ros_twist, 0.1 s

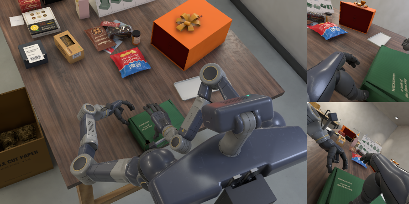R 417 64 135, 50 9 -86, 87 1 50, 96, tips 18 -25 115, 21 116 118, 4 116 119, -12 117 115, -28 114 95. L 526 117 56, -43 -63 -64, -82 57 0, 73, tips 15 -3 124, 23 -91 126, 6 -91 125, -10 -40 66, -21 -39 60. Base. Camera -299 502 1496, 49 -30 -82, -39 -91 10

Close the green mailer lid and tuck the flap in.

right_twist: {linear: {x: -0.014, y: 0.001, z: -0.123}, angular: {x: 0.01, y: -0.12, z: 0.01}}
right_gripper: {position: 0.096}
right_thumb: {thumb_x: -0.022, thumb_y: 0.004, thumb_z: 0.003}
right_index: {index_x: 0.000, index_y: 0.000, index_z: 0.000}
right_middle: {middle_x: 0.000, middle_y: 0.000, middle_z: 0.000}
right_ring: {ring_x: 0.000, ring_y: 0.000, ring_z: 0.000}
right_little: {little_x: 0.000, little_y: 0.000, little_z: 0.000}
left_twist: {linear: {x: 0.000, y: 0.000, z: 0.000}, angular: {x: 0.00, y: 0.00, z: 0.00}}
left_gripper: {position: 0.073}
left_thumb: {thumb_x: 0.000, thumb_y: 0.000, thumb_z: 0.000}
left_index: {index_x: 0.000, index_y: 0.000, index_z: 0.000}
left_middle: {middle_x: 0.000, middle_y: 0.000, middle_z: 0.000}
left_ring: {ring_x: 0.000, ring_y: 0.000, ring_z: 0.000}
left_little: {little_x: 0.000, little_y: 0.000, little_z: 0.000}
cmd_vel: {linear: {x: 0.000, y: 0.000}, angular: {z: 0.00}}
